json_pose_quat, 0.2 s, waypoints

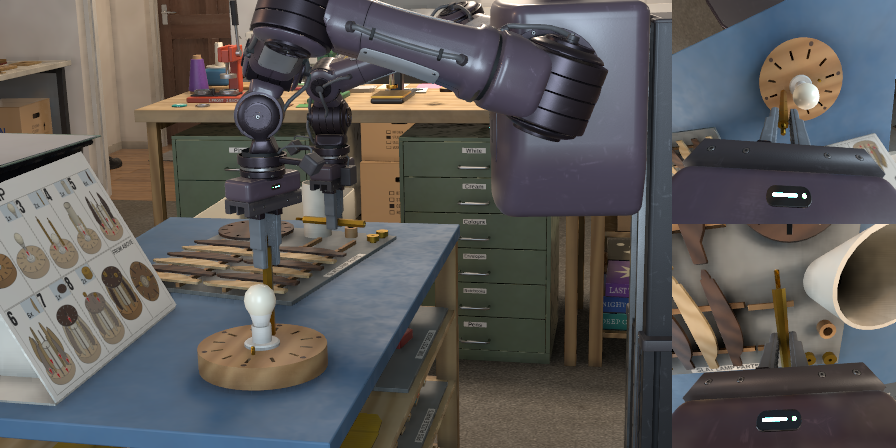R 434 -612 55, 0 0 -100, -33 -94 0, 14. L 459 -8 151, 1 0 -100, 54 84 0, 15. Base. Camera 171 1512 574, 12 -96 -24, -99 -11 -4
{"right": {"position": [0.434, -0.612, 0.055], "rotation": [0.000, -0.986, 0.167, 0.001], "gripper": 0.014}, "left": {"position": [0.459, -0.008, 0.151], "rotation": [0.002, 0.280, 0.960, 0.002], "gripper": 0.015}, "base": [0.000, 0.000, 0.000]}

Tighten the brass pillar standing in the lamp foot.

{"right": {"position": [0.434, -0.612, 0.056], "gripper": 0.000}, "left": {"position": [0.459, -0.007, 0.150], "rotation": [0.002, 0.281, 0.960, 0.002], "gripper": 0.008}}
